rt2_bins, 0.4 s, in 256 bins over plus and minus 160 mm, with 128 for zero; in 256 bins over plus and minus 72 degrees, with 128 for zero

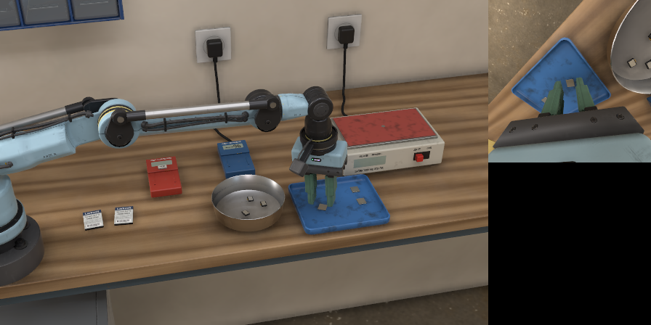R 614 3 36, 9 0 -100, -86 50 -7, 27. Camera 267 -1036 883, 15 80 -57, 98 -20 -2

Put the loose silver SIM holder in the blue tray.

0 107 128 187 128 128 128 74
